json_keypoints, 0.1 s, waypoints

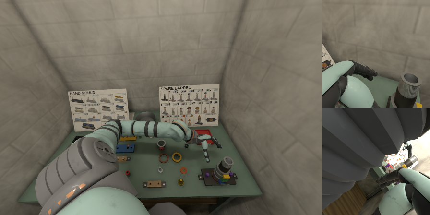R 154 -175 13, 24 27 -93, 51 78 36, 81, tips 13 -10 103, 18 89 104, 3 90 105. L 424 94 156, -6 -73 -68, -100 7 2, 81, tips 13 11 103, 20 -87 105, 5 -89 105. Base. Head 45 36. Camera 90 62 638, 53 57 -63, 70 -71 -5
{"right": {"points": [125.4, -207.7, 124.4, 128.8, -214.3, -5.5, 180.0, -135.7, 30.8], "thumb": [12.7, -10.4, 103.3], "index": [17.8, 89.0, 104.3], "middle": [3.4, 89.6, 105.3]}, "left": {"points": [431.1, 182.3, 236.9, 373.7, 97.6, 156.5, 474.0, 91.0, 154.8], "thumb": [12.8, 10.5, 103.2], "index": [19.8, -87.3, 104.9], "middle": [5.3, -89.3, 105.1]}, "base": [0.0, 0.0, 0.000], "head": [0.784, 0.628]}

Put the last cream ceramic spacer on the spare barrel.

{"right": {"points": [126.9, -209.2, 124.1, 129.4, -214.7, -5.9, 180.5, -136.2, 30.7], "thumb": [12.6, -10.3, 103.3]}, "left": {"points": [434.1, 186.9, 246.7, 374.6, 111.2, 160.5, 469.8, 99.1, 158.8], "thumb": [12.8, 0.5, 104.2], "index": [19.8, -82.3, 105.0], "middle": [5.3, -83.3, 105.1]}, "head": [0.766, 0.628]}
